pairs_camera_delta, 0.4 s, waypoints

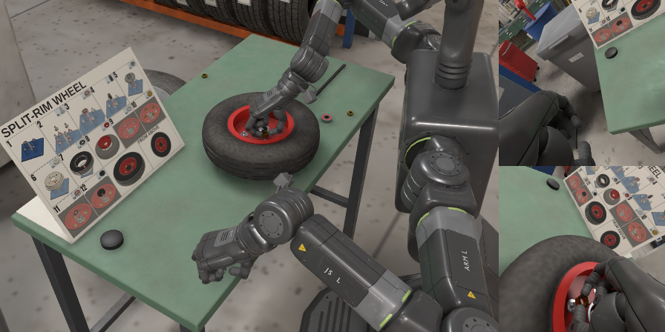R 41 -77 1374, 0 75 66, -99 9 -10, 5, tips 18 33 106, 18 61 108, 7 45 65, -10 42 58, -22 41 52. L -46 193 945, 0 75 66, 97 16 -18, 9, tips 18 -30 106, 18 -65 108, 6 -43 74, -10 -40 66, -22 -39 59. Base. Camera 940, 0 -75 -66

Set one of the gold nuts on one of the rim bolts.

R: position x=-1 y=+6 z=+6 rotation rx=+0.1 ry=+0.0 rz=+0.1 grip=-5 thumb thumb_x=+0 thumb_y=+2 thumb_z=-2 index index_x=+0 index_y=-4 index_z=-1 middle middle_x=+0 middle_y=+0 middle_z=+0 ring ring_x=+0 ring_y=+0 ring_z=+0 little little_x=+0 little_y=+0 little_z=+1 | L: position x=-1 y=+1 z=+0 rotation rx=+0.0 ry=+0.1 rz=-0.1 grip=+1 thumb thumb_x=+0 thumb_y=+0 thumb_z=+0 index index_x=+0 index_y=+1 index_z=+0 middle middle_x=+0 middle_y=+0 middle_z=+0 ring ring_x=+0 ring_y=+0 ring_z=+0 little little_x=+0 little_y=+0 little_z=-1 | base forward=+0 left=+0 turn_left=+0.0
